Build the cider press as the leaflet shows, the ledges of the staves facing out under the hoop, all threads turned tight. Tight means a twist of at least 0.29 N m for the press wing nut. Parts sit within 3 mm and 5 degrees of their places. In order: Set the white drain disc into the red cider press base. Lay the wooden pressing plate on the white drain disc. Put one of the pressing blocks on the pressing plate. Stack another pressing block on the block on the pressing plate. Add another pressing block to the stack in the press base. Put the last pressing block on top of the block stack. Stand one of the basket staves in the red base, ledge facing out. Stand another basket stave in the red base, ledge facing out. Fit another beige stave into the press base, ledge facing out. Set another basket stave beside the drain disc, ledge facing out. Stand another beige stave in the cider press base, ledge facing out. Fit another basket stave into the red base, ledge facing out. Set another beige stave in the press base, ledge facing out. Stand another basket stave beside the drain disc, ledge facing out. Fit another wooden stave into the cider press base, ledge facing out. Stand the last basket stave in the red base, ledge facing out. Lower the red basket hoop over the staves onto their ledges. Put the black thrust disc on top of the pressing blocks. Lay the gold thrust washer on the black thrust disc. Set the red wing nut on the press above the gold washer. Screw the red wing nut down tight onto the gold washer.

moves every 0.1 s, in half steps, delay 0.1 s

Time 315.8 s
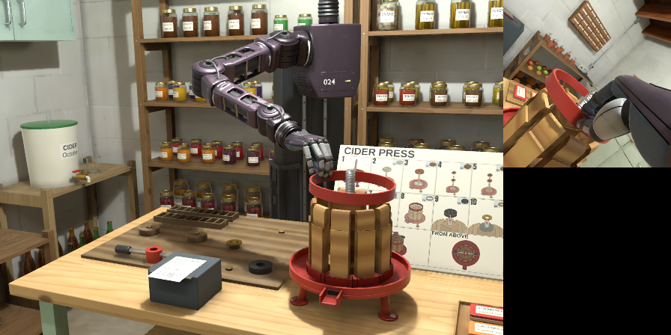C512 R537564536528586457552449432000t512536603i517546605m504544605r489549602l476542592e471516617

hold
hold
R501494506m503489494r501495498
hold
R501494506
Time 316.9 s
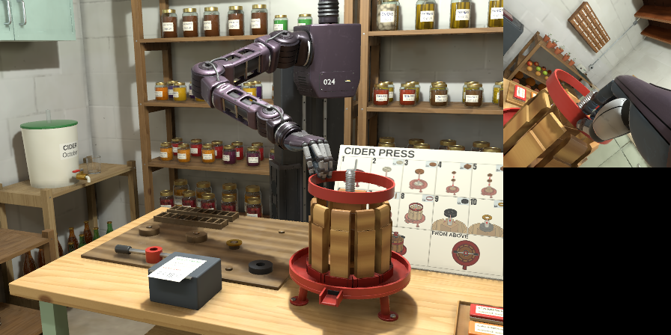C512 R537564536528585457552448432000t512536603i517546605m501544605r489549602l476542592e471517618

R498520503
R501516503497500498500
R502516501
R504508501503500502500i499477487m503489493
R506500499511500505500
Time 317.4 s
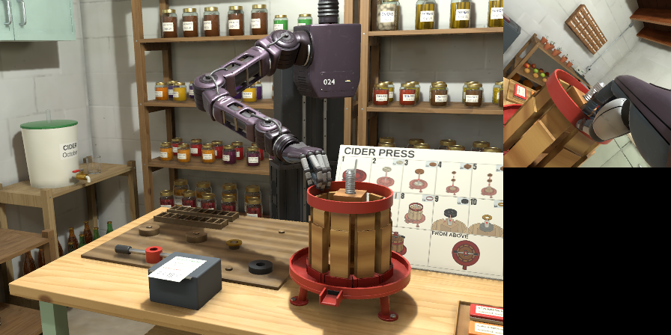C512 R537570536531583454550445433000t512536603i517546605m501544605r489548602l476542592e472525620

R505494496516500508500
R505494496517500511500
R507494497517500511500
R503494499515500510500
R498494499
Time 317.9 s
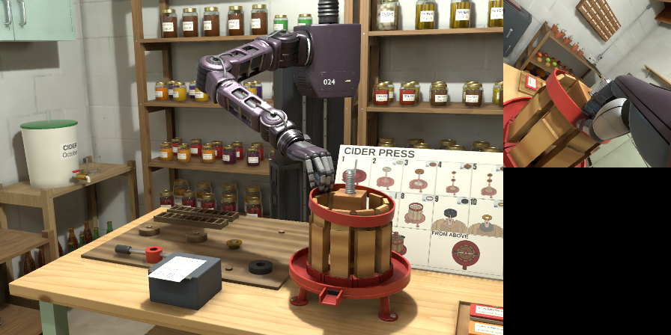C512 R538571535524591467554459426000t512536603i517546605m503544605r490549602l476542592e475513613

R499494502503500502500
hold
hold
hold
R502498501t501515494i499488495m501495497r500498499
Rt500501500i500499500m500499500r500499500
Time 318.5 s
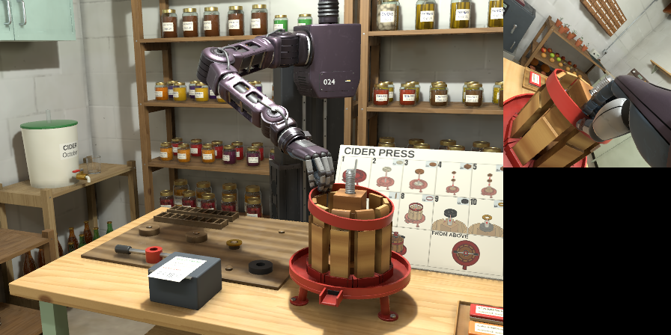C512 R537570535522593470555463425000t512536603i517546605m503544605r490549602l476542592e476508611

Rt500498500i500502500m500502500r500502500l500502500
R501496503500500500500t500496500i501504500m500504500r500504500l500505500
Rt500494500i501506500m500508500r500505499l499512500
Rt501494500i501505500m500507500r500504500l500510500
Ri500502500m500504500r500500501l501506500
